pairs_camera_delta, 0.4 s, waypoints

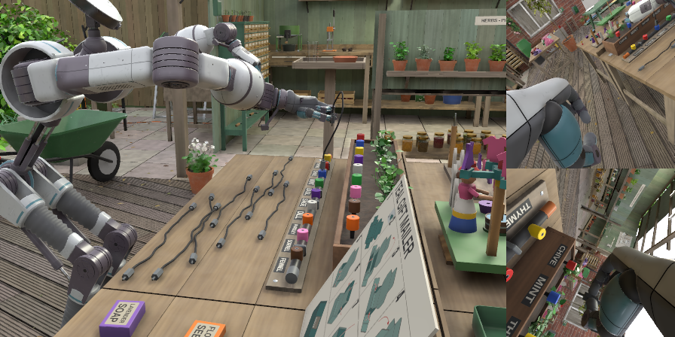R 263 -165 1629, 78 35 -52, 60 -21 77, 0, tips 25 43 134, 28 69 136, 9 56 81. L -19 -356 2155, 1 96 28, -92 -10 38, 9, tips 24 -37 133, 26 -79 135, 9 -54 93. Base. Camera 499, -1 -96 -28

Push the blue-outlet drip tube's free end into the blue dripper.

R: position x=+76 y=+24 z=-30 rotation rx=+0.0 ry=-0.3 rz=-0.6 thumb thumb_x=+4 thumb_y=+27 thumb_z=-16 index index_x=+6 index_y=-25 index_z=-18 middle middle_x=+0 middle_y=+0 middle_z=+0 | L: position x=+0 y=+0 z=+0 grip=+1 thumb thumb_x=+0 thumb_y=+0 thumb_z=+0 index index_x=+0 index_y=+0 index_z=+1 middle middle_x=+0 middle_y=+0 middle_z=+0 | base forward=+0 left=+0 turn_left=+0.0
